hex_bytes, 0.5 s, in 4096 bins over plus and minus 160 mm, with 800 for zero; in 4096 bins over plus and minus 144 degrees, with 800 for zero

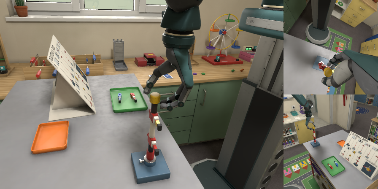R 46 227 417, -60 80 8, 79 60 -11, 38, tips 16 20 125, 24 73 125, 6 73 125. Base. Camera 1282, 2 47 88, 100 -4 0

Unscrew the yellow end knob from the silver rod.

7E87F380F7FF9FAA9C9A6800800800800800800800800800800800800
